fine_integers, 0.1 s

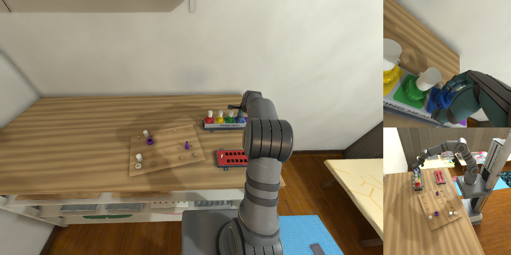R 594 -123 62, -3 0 -100, 94 -34 -3, 39, tips 13 13 105, 20 65 106, 6 65 105. Base. Camera 20 156 583, 70 -2 -72, -3 -100 0
59411,-12290,6241,-25559,-17937,317,3877,1338,1344,10471,2000,6502,10564,562,6461,10539,0,0,0

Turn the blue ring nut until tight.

59608,-12473,6722,-18612,-25212,102,3860,1351,1375,10471,1988,6491,10566,575,6386,10534,5,-5,1
